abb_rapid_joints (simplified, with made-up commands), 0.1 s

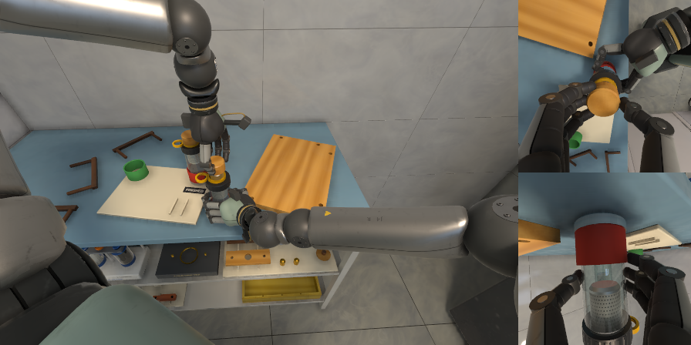R joints 88 -9 -119 93 2 -32 11, 451 359 876, 35 84 -41, -92 38 0, 54, tips 0 -38 145, 23 39 146, 0 34 146, -23 32 146. L joints -22 131 28 118 -69 31 164, 453 360 1013, 2 0 -100, -92 -39 -2, 43, tips 0 29 144, 23 -21 146, 0 -32 147, -23 -21 146. Torso joints 653. Base. Camera 126 44 1385, 64 36 -68, 49 -87 0
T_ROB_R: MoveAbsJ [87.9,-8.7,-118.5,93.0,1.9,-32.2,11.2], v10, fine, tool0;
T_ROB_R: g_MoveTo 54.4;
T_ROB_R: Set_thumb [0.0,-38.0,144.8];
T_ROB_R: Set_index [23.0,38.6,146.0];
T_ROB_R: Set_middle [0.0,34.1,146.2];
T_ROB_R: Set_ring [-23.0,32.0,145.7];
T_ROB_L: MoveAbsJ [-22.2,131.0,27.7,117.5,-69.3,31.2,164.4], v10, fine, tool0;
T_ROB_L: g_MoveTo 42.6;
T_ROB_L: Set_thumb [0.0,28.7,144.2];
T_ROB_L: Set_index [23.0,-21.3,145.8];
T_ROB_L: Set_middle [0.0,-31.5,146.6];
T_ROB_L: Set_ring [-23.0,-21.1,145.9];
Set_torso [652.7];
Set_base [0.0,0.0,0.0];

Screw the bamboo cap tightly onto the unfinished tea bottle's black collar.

T_ROB_R: MoveAbsJ [87.7,-8.6,-118.7,93.0,2.4,-32.2,11.0], v10, fine, tool0;
T_ROB_R: g_MoveTo 39.8;
T_ROB_R: Set_thumb [0.0,-5.1,135.8];
T_ROB_R: Set_index [23.0,24.1,143.8];
T_ROB_R: Set_middle [0.0,13.9,141.5];
T_ROB_R: Set_ring [-23.0,11.6,139.8];
T_ROB_L: MoveAbsJ [-22.7,130.7,27.6,117.9,-68.9,30.4,164.7], v30, fine, tool0;
T_ROB_L: g_MoveTo 27.6;
T_ROB_L: Set_thumb [0.0,-1.9,131.8];
T_ROB_L: Set_index [23.0,-7.6,141.0];
T_ROB_L: Set_middle [0.0,-7.7,140.6];
T_ROB_L: Set_ring [-23.0,-6.5,141.1];
Set_base [0.0,-0.1,0.0];
